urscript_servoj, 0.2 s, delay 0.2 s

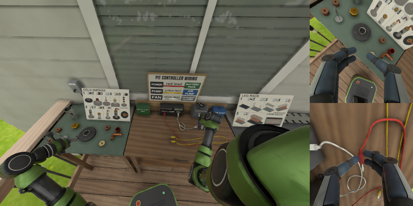R joints 44 5 106 18 -75 153, 441 -526 55, 0 -1 -100, -96 28 -1, 9, tips 0 -13 144, 12 13 146, -12 13 146. L joints 36 4 132 58 -105 92, 498 368 231, 57 8 -82, 30 -95 12, 23, tips 0 20 145, 12 -20 147, -12 -20 147. Torso joints 677. Base. Head -17 46. Camera 110 -24 824, 66 -21 -72, -30 -95 0
servoj([0.7725, 0.0931, 1.8500, 0.3146, -1.3070, 2.6669]) # right
rq_move(236) # right
set_thumb([0.000, -0.013, 0.144]) # right
set_index([0.012, 0.013, 0.146]) # right
set_middle([-0.012, 0.013, 0.146]) # right
servoj([0.6351, 0.0692, 2.2956, 1.0042, -1.8326, 1.6102]) # left
rq_move(208) # left
set_thumb([0.000, 0.020, 0.145]) # left
set_index([0.012, -0.020, 0.147]) # left
set_middle([-0.012, -0.020, 0.147]) # left
set_torso([0.677])
set_base([0.000, 0.000, 0.0000])
set_head([-0.3017, 0.8009])

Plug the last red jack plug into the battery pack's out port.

servoj([0.7712, 0.0663, 1.9560, 0.4353, -1.3906, 2.3997]) # right
rq_move(255) # right
set_thumb([0.000, -0.008, 0.142]) # right
set_index([0.012, 0.008, 0.144]) # right
set_middle([-0.012, 0.009, 0.145]) # right
set_thumb([0.000, 0.021, 0.145]) # left
set_index([0.012, -0.020, 0.146]) # left
set_middle([-0.012, -0.020, 0.146]) # left
set_base([0.000, 0.000, 0.0001])
